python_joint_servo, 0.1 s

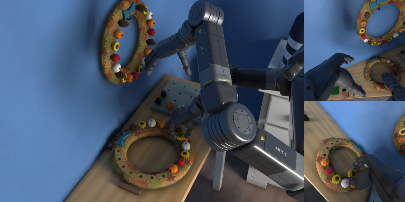R joints 74 29 -62 121 41 -105 71, 474 -72 134, -1 0 -100, 100 2 -1, 25, tips 16 26 124, 24 66 125, 6 67 125, -10 42 56, -22 42 51. L joints 137 9 -79 71 88 -102 62, 500 -13 481, 0 0 -100, -100 0 0, 96, tips 15 12 123, 21 -106 124, 4 -106 125, -13 -107 122, -28 -104 102. Torso joints 195. Base. Camera 315 853 1139, 21 -72 -66, -97 -23 -5
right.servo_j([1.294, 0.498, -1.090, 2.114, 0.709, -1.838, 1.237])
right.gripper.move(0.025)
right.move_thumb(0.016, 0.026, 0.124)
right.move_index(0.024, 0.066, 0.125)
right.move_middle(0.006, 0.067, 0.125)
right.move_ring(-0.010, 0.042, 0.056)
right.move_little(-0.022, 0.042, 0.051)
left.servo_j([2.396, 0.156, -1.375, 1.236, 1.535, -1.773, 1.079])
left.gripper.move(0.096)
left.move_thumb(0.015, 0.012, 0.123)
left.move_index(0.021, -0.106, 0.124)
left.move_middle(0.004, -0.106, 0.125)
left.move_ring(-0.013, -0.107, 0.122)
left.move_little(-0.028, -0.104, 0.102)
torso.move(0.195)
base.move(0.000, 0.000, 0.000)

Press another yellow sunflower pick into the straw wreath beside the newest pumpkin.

right.servo_j([1.390, 0.334, -1.192, 1.957, 0.693, -1.858, 1.348])
right.gripper.move(0.011)
right.move_thumb(0.018, 0.053, 0.115)
right.move_index(0.022, 0.053, 0.121)
right.move_middle(0.006, 0.054, 0.120)
right.move_ring(-0.010, 0.043, 0.056)
right.move_little(-0.021, 0.042, 0.051)
left.servo_j([2.395, 0.157, -1.375, 1.238, 1.535, -1.773, 1.080])
